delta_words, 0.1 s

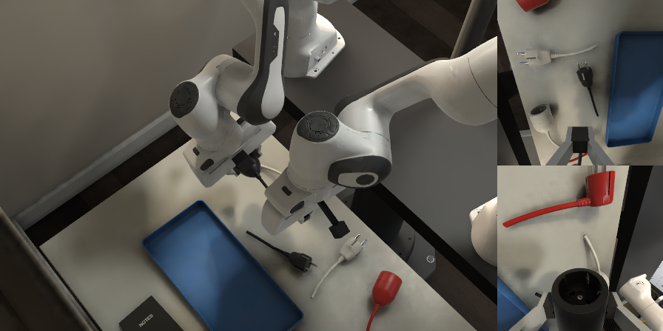R -30 1289 759, 40 92 5, 76 -36 54, 49. L 89 1236 600, -4 99 -12, -78 -10 -61, 0. Camera 1393, -2 86 50, 100 2 0

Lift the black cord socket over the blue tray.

R right 0 tipaway 0 close 10 L right 0 open 22
